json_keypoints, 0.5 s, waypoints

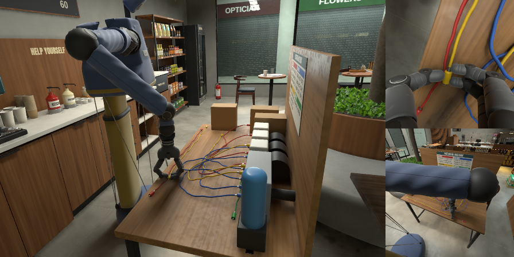R 357 -703 2, -1 -7 -100, 99 12 -2, 9, tips 0 -21 155, 15 11 159, -15 9 159. Base. Camera 543 -1743 637, -5 94 -34, 100 4 -5
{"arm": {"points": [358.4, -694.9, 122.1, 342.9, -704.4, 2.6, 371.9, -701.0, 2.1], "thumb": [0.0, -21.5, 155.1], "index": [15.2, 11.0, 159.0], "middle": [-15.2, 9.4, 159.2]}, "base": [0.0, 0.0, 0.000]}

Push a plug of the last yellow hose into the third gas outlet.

{"arm": {"points": [357.9, -691.7, 124.0, 347.4, -700.6, 4.4, 367.2, -698.2, 4.1], "thumb": [0.0, -10.7, 153.3], "index": [15.2, 2.5, 155.4], "middle": [-15.2, 0.9, 155.5]}, "base": [0.1, -0.1, 0.001]}
